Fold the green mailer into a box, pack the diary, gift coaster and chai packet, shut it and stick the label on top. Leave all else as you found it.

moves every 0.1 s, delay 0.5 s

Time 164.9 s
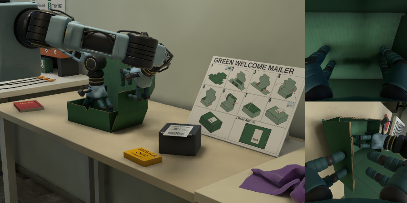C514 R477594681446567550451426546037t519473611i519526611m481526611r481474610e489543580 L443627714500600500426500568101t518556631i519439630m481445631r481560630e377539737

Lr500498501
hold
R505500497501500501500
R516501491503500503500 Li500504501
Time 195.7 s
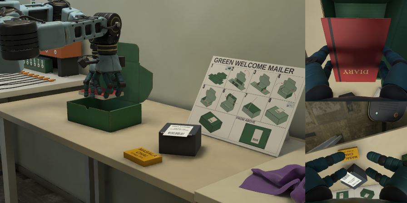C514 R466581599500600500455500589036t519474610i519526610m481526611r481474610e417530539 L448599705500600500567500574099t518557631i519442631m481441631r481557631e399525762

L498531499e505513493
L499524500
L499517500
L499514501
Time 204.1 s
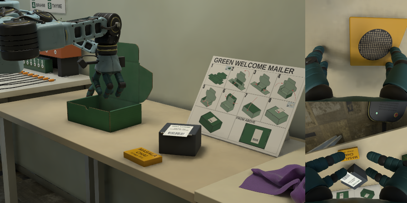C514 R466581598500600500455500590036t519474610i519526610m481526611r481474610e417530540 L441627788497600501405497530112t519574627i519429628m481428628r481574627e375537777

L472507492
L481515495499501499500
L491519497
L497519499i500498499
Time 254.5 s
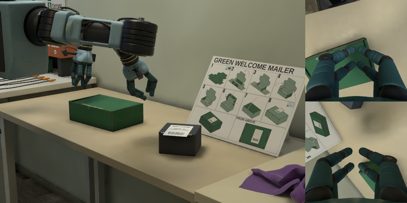C514 R495590655537587533413545478012t519485629i519513629m481512629r481488629e487532562 L426592713483598490453501588004t519511629i519491629m481492629r481510629e362544741

R461496548516473480500
R452497546516473481500
R449497545516473481500
R449497545515472482500
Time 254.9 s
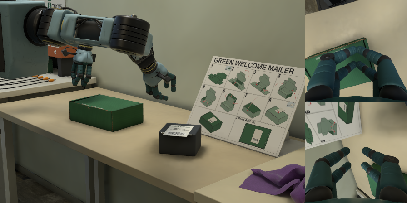C514 R511589664541570559437568463023t519480631i519520631m481519631r481481631e484531557 L426592714483598490453501588000t519508629i519494628m481494629r481507629e362544741

R459498536512478486500
R475498521508487492500
R489499508504495497500
hold
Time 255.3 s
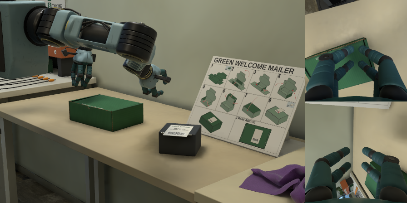C514 R499588683530546583472588461024t519480631i519520631m481520631r481480631e489538566 L426592713483598490453501588008t519512631i519488631m481488631r481512631e362544741

hold
R499499501
hold
hold
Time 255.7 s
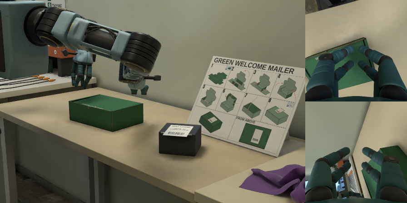C514 R488587694516532593494595468024t519480631i519520631m481520631r481481631e490544571 L426592714483598490453501588008t519512631i519488631m481488631r481512631e362544741

B497495499
B491487497
B485477495
B480468493
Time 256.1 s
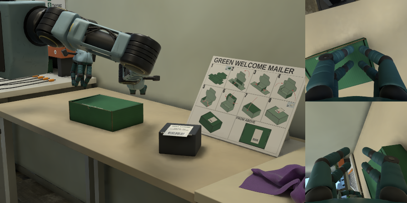C514 R487587694515531594495595470024t519480631i519520631m481520631r481481631e490544571 L426592714483598490453501588008t519512631i519488631m481488631r481512631e362544741

B475460492
B470454491
B466449490
B464444488
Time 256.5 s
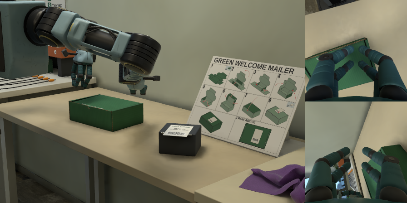C514 R487587693515531594495595469024t519480631i519520631m481520631r481481631e490544569 L427592712483598489453501588008t519512631i519488631m481488631r481512631e363544738

B462441487
B461440487
B461441488
B462442488
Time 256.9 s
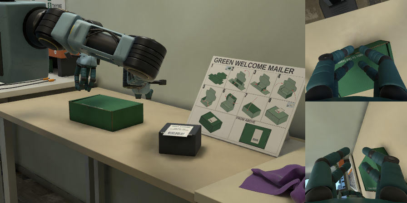C514 R494587672517531593494595470024t519480631i519520631m481520631r481481631e494544548 L433592692482598490455501589008t519512631i519488631m481488631r481512631e370544721

B464445488
B467450489
B471456491
B476463492
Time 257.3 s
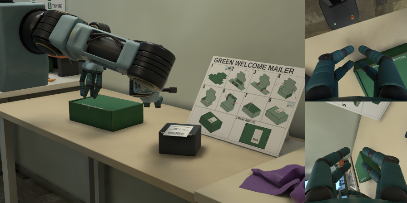C514 R502587640521531593493595470024t519480631i519520631m481520631r481481631e498544517 L443592662482598491458501591008t519512631i519488631m481488631r481512631e381544694

B481470494
B487479496
B493489498
hold
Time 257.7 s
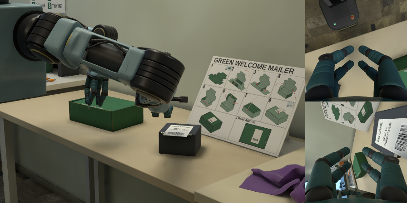C514 R510587606524531592492595470024t519480631i519520631m481520631r481481631e501544481 L451592630482598492461501592008t519512631i519488631m481488631r481512631e391544662

hold
hold
hold
hold
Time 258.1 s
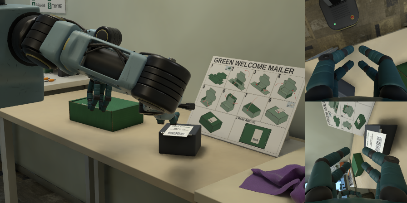C514 R512587591525531592492595471024t519480631i519520631m481520631r481481631e502544470 L454592617482598492463501593008t519512631i519488631m481488631r481512631e394544652

hold
hold
hold
R498512502
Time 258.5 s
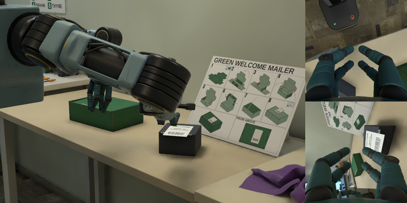C514 R512587591526531592492595470024t519480631i519520631m481520631r481481631e502544468 L454592617482598491463501593008t519512631i519488631m481488631r481512631e394544651

R498524502
R498533503
R498533503
R498524503
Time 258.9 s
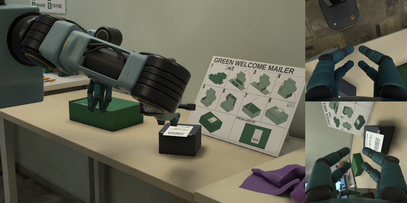C514 R513587591526531592491595470024t519480631i519520631m481520631r481481631e502544468 L454592616482598492463501593008t519512631i519488631m481488631r481512631e394544651

hold
hold
hold
hold
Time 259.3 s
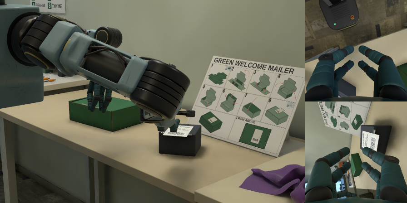C514 R512593591526531592492595471024t519480631i519520631m481520631r481481631e502548470 L454592617482598492463501593008t519512631i519488631m481488631r481512631e394544651

hold
hold
hold
hold
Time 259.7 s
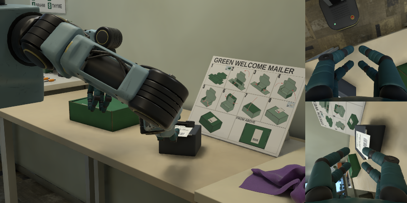C514 R512599592526531592492595471024t519480631i519520631m481520631r481481631e501552472 L454592617482598492463501593008t519512631i519488631m481488631r481512631e394544651

hold
R499509503
R500520506
R501528509
